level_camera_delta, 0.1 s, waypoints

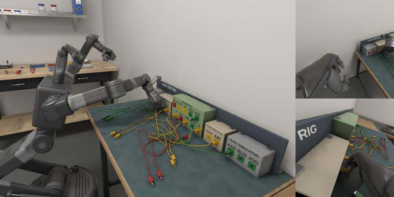R 102 507 1157, 32 94 14, 42 0 -91, 1, tips 17 35 106, 19 57 107, 6 45 63, -10 43 56, -22 42 51. L -295 260 1506, 22 88 -43, -89 0 -46, 13, tips 17 -27 106, 17 -67 108, 6 -44 74, -10 -40 66, -21 -39 59. Base. Camera 531, 1 35 94, 100 -2 0

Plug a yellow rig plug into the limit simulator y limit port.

R507500508501498499499t505524485i506477483m500500500r500500500l501499501 L500500501500500500499t500500499i500500500m500500500r500500500l500500500 B500500500
